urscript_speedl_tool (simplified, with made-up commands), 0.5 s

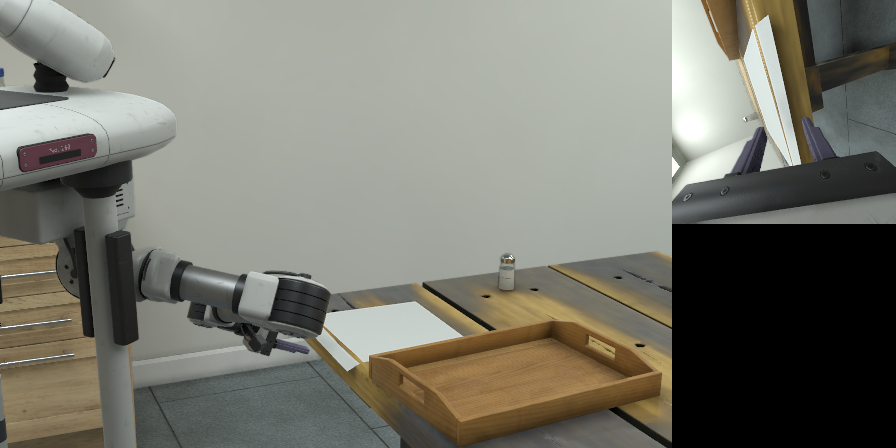R -57 737 1864, 86 39 34, -36 92 -13, 50. Camera 1472, 0 26 97, 100 0 0

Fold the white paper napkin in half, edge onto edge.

speedl(in_tool([-0.001, 0.002, 0.078, 0.22, 0.00, 0.00]), a=5)
rq_move(139)
